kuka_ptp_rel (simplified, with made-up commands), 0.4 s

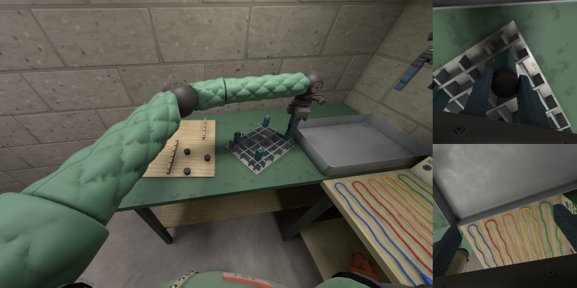R joints -3 109 9 97 109 -93 9, 625 -715 348, 0 0 -100, 0 -100 0, 110. L joints 88 -10 -88 73 87 -92 -17, 701 -388 123, -1 0 -100, -99 17 1, 29. Torso joints 598. Base. Head -2 43. Camera 145 -13 561, 72 -2 -69, -3 -100 -1

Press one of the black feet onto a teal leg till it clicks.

R: PTP_REL {A1 0.16, A2 -0.08, A3 -0.08, A4 0.11, A5 -0.08, A6 -0.04, A7 0.07}
L: PTP_REL {A1 0.03, A2 0.03, A3 0.02, A4 0.08, A5 -0.01, A6 -0.01, A7 0.05}
L: GRIP(19.5)
